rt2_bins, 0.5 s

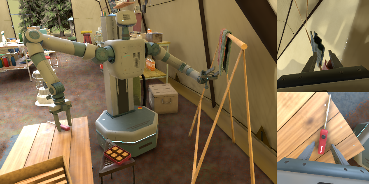R 215 -591 467, 2 1 -100, -40 91 0, 70. L 605 415 750, 76 -36 54, 55 80 -23, 51. Camera 1395 -799 1084, -78 52 -34, 57 82 -4

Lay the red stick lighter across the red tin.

0 128 128 127 128 128 128 211 128 128 128 128 128 128 154
